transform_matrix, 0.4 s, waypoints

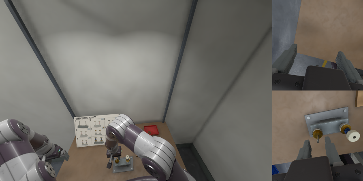R 340 65 154, 0 0 -100, -13 -99 0, 34. L 380 429 238, 0 0 -100, 0 -100 0, 94. Base. Camera 29 -18 959, 81 -19 -56, -23 -97 0
right matrix: 0.992 -0.128 -0.003 0.340 -0.128 -0.992 -0.004 0.065 -0.002 0.004 -1.000 0.154; gripper: 0.034
left matrix: 1.000 0.000 -0.002 0.380 0.000 -1.000 -0.002 0.429 -0.002 0.002 -1.000 0.238; gripper: 0.094
base: 0.000 0.000 0.000

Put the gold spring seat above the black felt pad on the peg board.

right matrix: 0.992 -0.128 -0.003 0.339 -0.128 -0.992 -0.003 0.065 -0.002 0.003 -1.000 0.107
left matrix: 1.000 0.000 -0.003 0.380 0.000 -1.000 -0.002 0.429 -0.003 0.002 -1.000 0.237
